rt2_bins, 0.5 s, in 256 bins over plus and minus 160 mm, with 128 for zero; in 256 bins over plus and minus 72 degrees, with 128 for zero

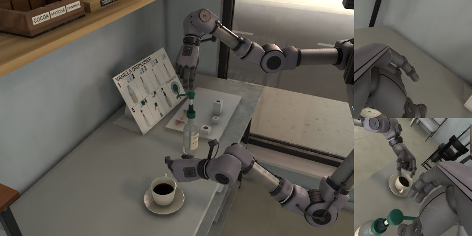R 645 20 1125, 0 0 -100, -3 100 0, 47, tips 15 16 124, 23 77 125, 5 78 125, -11 40 66, -27 38 59. L 630 262 948, 48 -75 -46, -83 -56 5, 24, tips 14 -19 125, 23 -73 125, 5 -43 74, -11 -40 66, -27 -37 59. Base. Camera 389 1059 1694, 24 -79 -57, -96 -29 0

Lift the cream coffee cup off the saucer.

0 128 128 128 128 128 128 132 128 128 128 128 128 128 128 128 128 128 128 128 128 128 128 125 192 100 141 132 153 190 128 128 128 128 128 128 128 128 128 128 128 128 128 128 128 128 128 128
